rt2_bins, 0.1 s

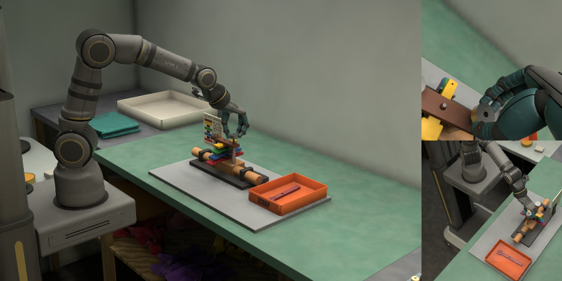R 513 -120 157, -1 0 -100, 96 -26 -1, 20, tips 13 22 104, 21 54 106, 5 55 105. Base. Camera -522 -1301 711, 59 73 -34, 78 -63 -1

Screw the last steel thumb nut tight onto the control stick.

0 128 128 128 128 128 128 239 128 128 128 128 128 128 128 128 128 128 128 128
